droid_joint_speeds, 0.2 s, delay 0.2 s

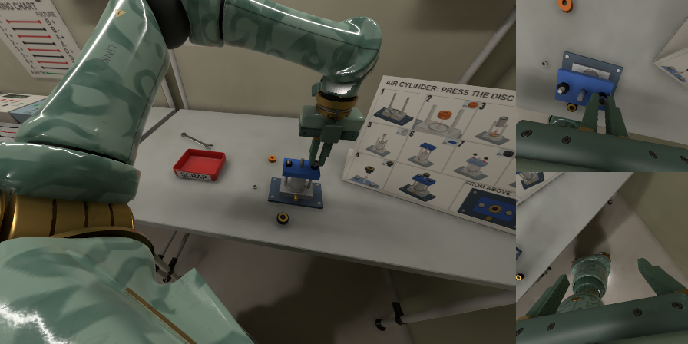R joints 146 45 -102 100 -104 129 -171, 464 -227 263, 0 0 -100, 0 -100 0, 110. L joints 141 31 -121 101 147 -92 118, 512 161 132, 0 1 -100, 55 -83 -1, 12. Torso joints 219. Base. Head 42 44. Camera 182 55 396, 54 48 -69, 67 -75 0

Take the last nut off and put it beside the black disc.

[0.00, 0.00, 0.00, -0.01, 0.00, 0.00, 0.00, 0.00, 0.00, -0.02, 0.01, -0.04, 0.03, -0.03, 0.30, 1.00, 0.000, 0.000, 0.000, 0.00, 0.00, 0.00]
